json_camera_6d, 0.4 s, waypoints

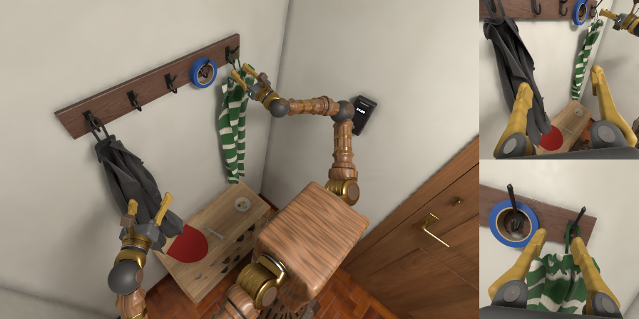R 3 -335 927, -67 -71 22, 72 -54 43, 44. L -256 120 702, 1 -70 72, 96 -20 -20, 100. Camera 2155, 1 -62 -79
{"right": {"position": [0.003, -0.335, 0.927], "rotation": [0.186, -0.446, -0.875, 0.722, -0.543, 0.430], "gripper": 0.044}, "left": {"position": [-0.256, 0.120, 0.702], "rotation": [-0.280, -0.688, -0.669, 0.960, -0.196, -0.200], "gripper": 0.100}}

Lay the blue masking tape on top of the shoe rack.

{"right": {"position": [-0.110, -0.250, 0.889], "rotation": [0.329, -0.279, -0.902, 0.719, -0.546, 0.430], "gripper": 0.044}, "left": {"position": [-0.257, 0.121, 0.702], "rotation": [-0.280, -0.689, -0.669, 0.960, -0.196, -0.201], "gripper": 0.100}}
